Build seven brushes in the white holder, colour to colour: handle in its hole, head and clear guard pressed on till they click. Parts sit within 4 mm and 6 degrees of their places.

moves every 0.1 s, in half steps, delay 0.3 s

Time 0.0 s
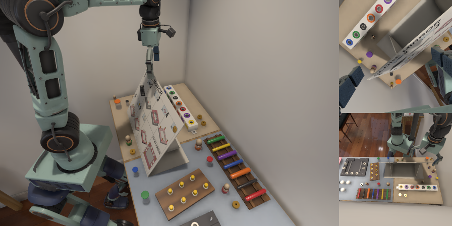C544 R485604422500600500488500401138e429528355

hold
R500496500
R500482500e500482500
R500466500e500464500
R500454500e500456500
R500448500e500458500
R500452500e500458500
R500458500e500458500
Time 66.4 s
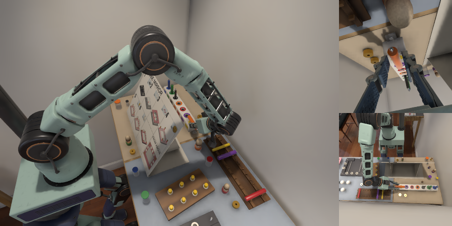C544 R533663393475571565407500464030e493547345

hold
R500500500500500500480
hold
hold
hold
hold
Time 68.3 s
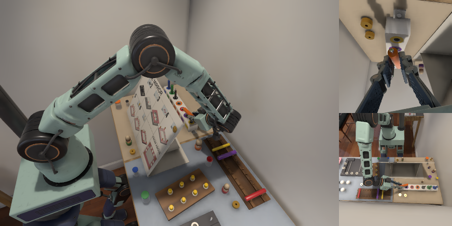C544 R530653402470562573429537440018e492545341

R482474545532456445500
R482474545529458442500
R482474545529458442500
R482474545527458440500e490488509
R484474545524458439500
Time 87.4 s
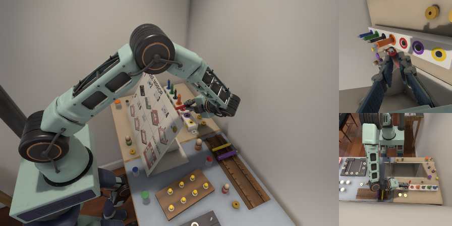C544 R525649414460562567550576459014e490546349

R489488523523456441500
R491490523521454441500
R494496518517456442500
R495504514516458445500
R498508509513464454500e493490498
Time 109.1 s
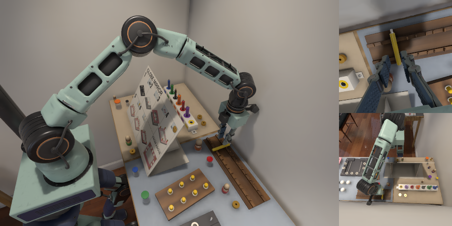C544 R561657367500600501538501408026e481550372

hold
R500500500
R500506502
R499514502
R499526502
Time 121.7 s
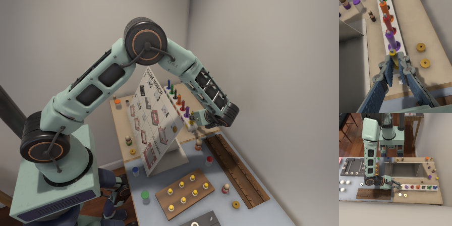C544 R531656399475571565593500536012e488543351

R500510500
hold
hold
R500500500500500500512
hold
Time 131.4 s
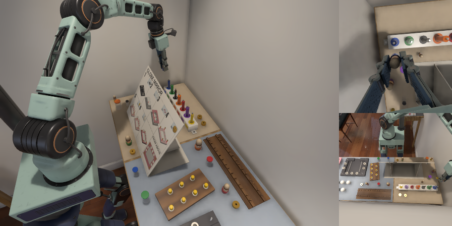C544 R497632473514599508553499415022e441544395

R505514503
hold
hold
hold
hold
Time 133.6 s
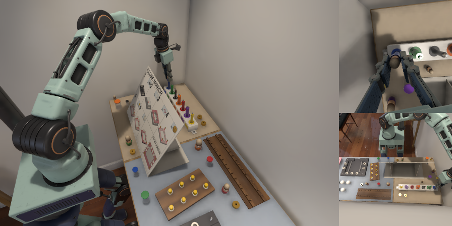C544 R501648475515598509552500414022e444552399

R500498500
R500498500
R500490500
R500478500
R500458500
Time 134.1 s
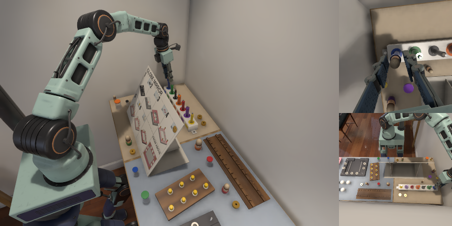C544 R501648475515598509552499414034e444552399

R500438500
R500424500
R500418500
R500418498500496500500
R499420496500490500497
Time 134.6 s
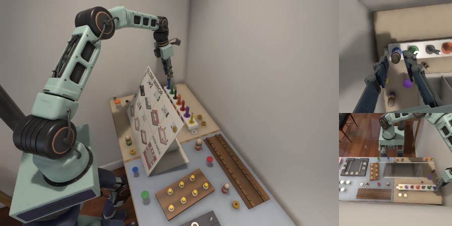C544 R501637475515598509552500414034e443548397

R497428488500474500500e499472480
R496436483500458500500e499466471
R496452474498444500500e506462464
R495470470498432500500e511460460
R495498472500426500500e516468463
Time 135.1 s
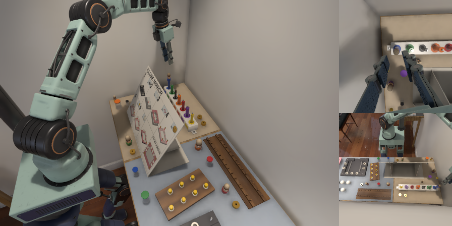C544 R501616473514598511564500423031e443540391

R495520472500424500500e519478469
R496540474498426500500
R494552475498424500500
R494556475500424500500
R496556474500424500500
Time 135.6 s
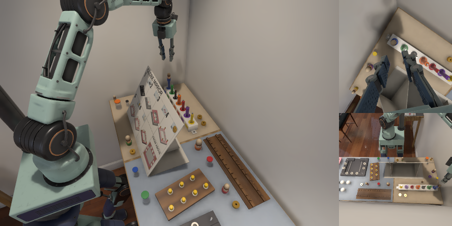C544 R500613466504598517598499479031e448532381

R496556474500424500500
R496558476500426500500
R496558474500424500500
R496556474500424500500
R496556474498424500500
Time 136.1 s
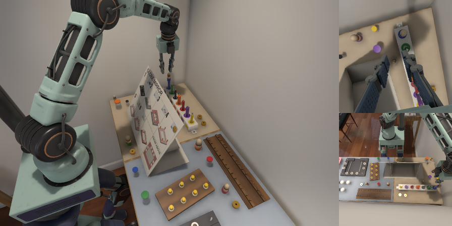C544 R498629459492599515587499549031e458534378

R496556474500424500500
R496556476500424500500
R496556476500426500500e519530512
R496554483500432500500
R497546488500440500500
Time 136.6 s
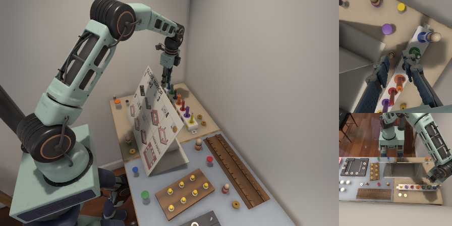C544 R497645451484598506533500594031e467542379

R501532494500456498500
R501520496500474498500
R500510498500488500500
hold
hold
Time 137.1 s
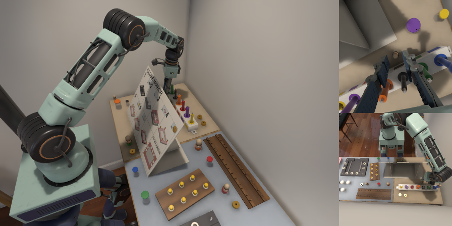C544 R497657448483599496479500598031e470549382

hold
R500510500
R500524500
R501540498
R502552500502500500500
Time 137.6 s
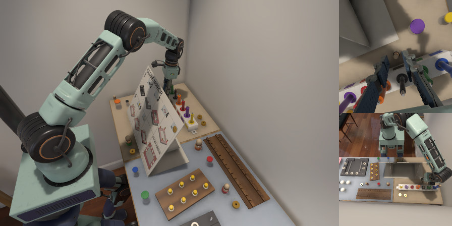C544 R497658448483599496476500597031e471549382

R502552500
R500542500
R500528500
R500514500
hold
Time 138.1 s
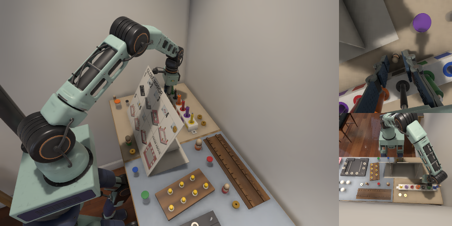C544 R497670448483598496476500597031e473555384

hold
R500500500500500500477
hold
hold
hold
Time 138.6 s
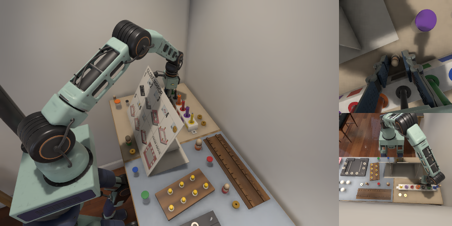C544 R497672448483599496476500597031e473556385

hold
hold
hold
hold
R500490500
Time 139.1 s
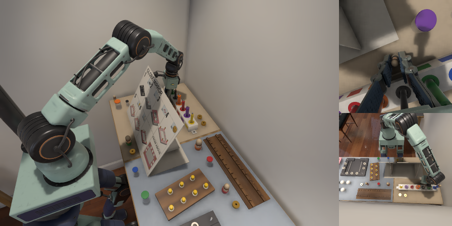C544 R497672448483599496476500597017e473556385

R500476500500502500500
R504456501500506500500
R509440502500514500500
R517422504498528500500
R526412504498542500500
R534410506500554502500
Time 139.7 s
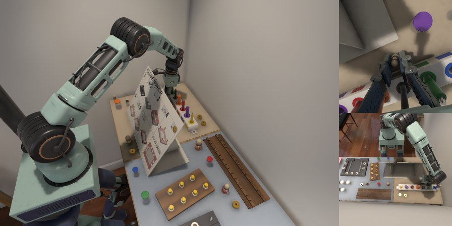C544 R498665448483599497480499598017e472552382

R541414509500560502500
R541436509499558502500
R535464508498550500500
R526486506500536500500
R517500504500522500500
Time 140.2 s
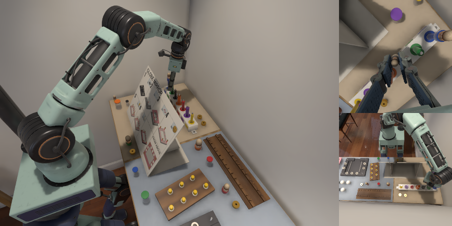C544 R506642450483598505526500597017e471545378

R509506502500510500500
hold
hold
hold
R500506500500500498500
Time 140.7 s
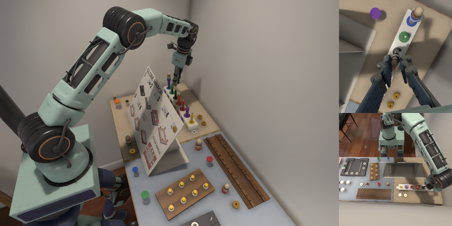C544 R511640451484598508549501587017e471546378

R502514500
R502524500501500498500
R501530498501500496500e494500508
R500528498
R499524502
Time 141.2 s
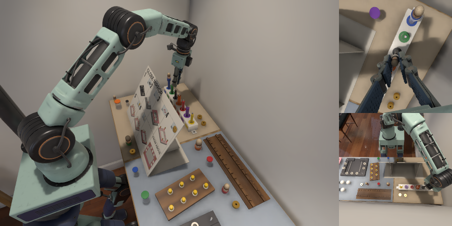C544 R512643451486599508549500587017e471546379

R500524500
R500522500
R500520498
R502518500498500500500
hold
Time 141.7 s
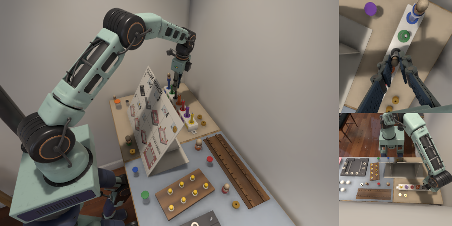C544 R512648451487599509549499587017e471547380

hold
R500518498
hold
hold
R500510498
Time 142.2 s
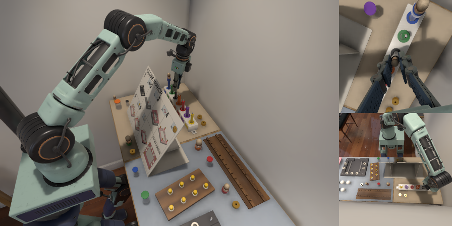C544 R512648451487599509549499587017e471548380

R500502498498500500512
R500500500
hold
R500498500
R500496500
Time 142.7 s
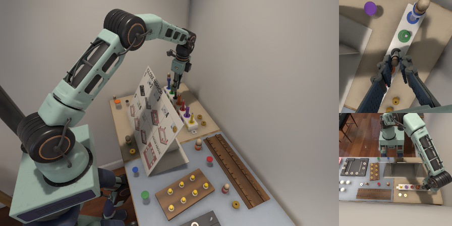C544 R512649451487599508549500587020e471548380

R500488500
R500474500
R500452500
R500434500
R500422498
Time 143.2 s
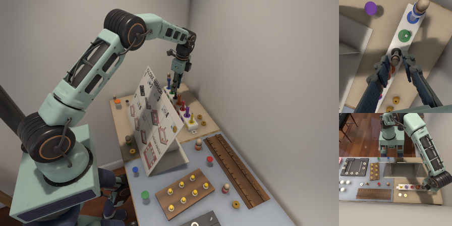C544 R512646451487599508549500587029e470546380

R501422494
R507440476500504500500
R512464456498508499518
R519494432497510497500
R524518412497514497500
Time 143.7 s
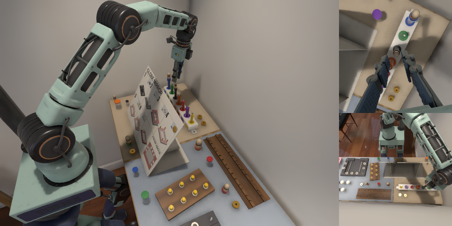C544 R512628450487599508549499587029e468539375

R528528401497516497500
R529530398497516497500
R528532401495516497500e492474467
R528534401495516497500
R527534399495516495500
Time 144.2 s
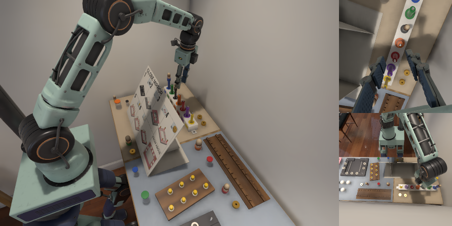C544 R518630427491599508560499580047e466529363

R529534396495516495500
R529532396495516497500
R527534399495516497500
R527534399495516497500
R526534403495516497500
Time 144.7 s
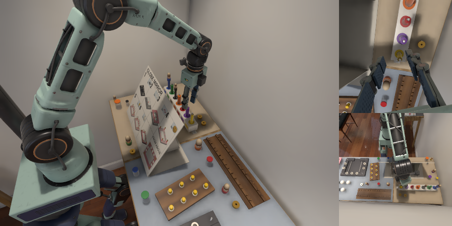C544 R527640397496600505572499569047e466524354

R523538416495516497500
R519540434495514497500
R513534460495510497500
R504526481497506497500
R501514494
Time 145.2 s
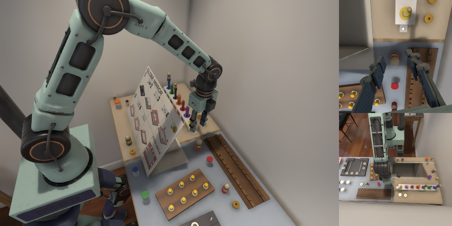C544 R534649374499600502581499558047e471525347

hold
hold
hold
R500512502499500502500
R500530500
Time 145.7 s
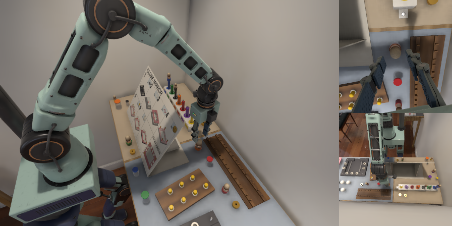C544 R535654370501600501583499555047e472526348

R500552500e523526517
R500566500
R500566500
R500554500
R500536500
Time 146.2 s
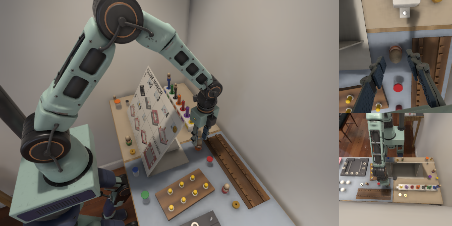C544 R535666370499600500583501555047e477531351

R500518500
hold
hold
R500500500
R500500500500500500474
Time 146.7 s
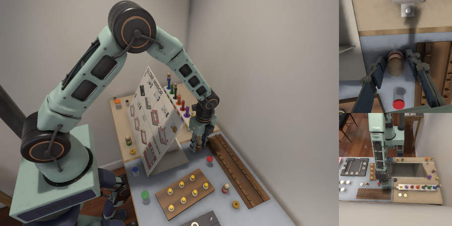C544 R535673370500600500583500555047e481536352

hold
hold
hold
hold
hold
hold
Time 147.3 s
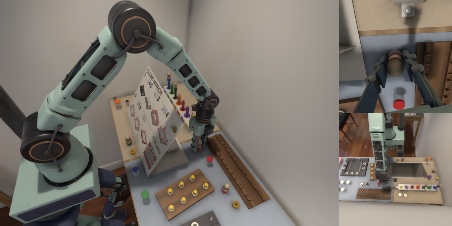C544 R535673370500600500583500555032e481536352

hold
R500490500
R499478504
R496458515500498500500
R492444529498494500500
R489434548500488500500
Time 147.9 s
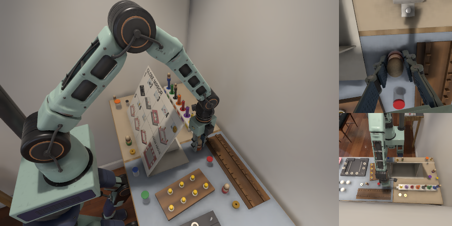C544 R535671370500600500583500555032e480534352

R484432563500486500500
R480430573500484502500
R479430577500484502500
R479430577500484500500
R479436577500482500500
